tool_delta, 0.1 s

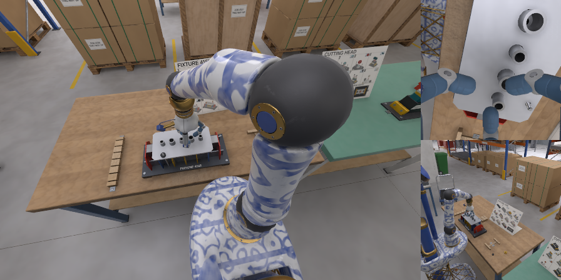R -86 521 353, -1 100 -1, 6 1 100, 35, tips 0 -26 133, 22 13 132, -22 12 133. Base. Camera 714, 0 83 55, 100 0 0

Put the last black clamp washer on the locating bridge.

R448522503500499491499t500500499i500500500m500500500
